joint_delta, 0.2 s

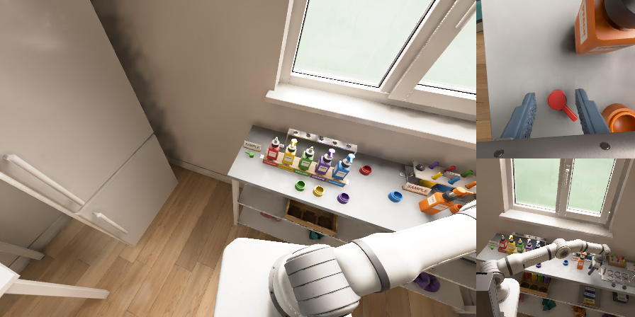R joints 69 74 38 8 81 -149, 341 -644 45, 5 26 -96, 98 -21 -1, 45. Torso joints 526. Base. Camera -2 159 750, 61 7 -79, 12 -99 0

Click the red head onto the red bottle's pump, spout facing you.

R501507496502498488491 B500500500
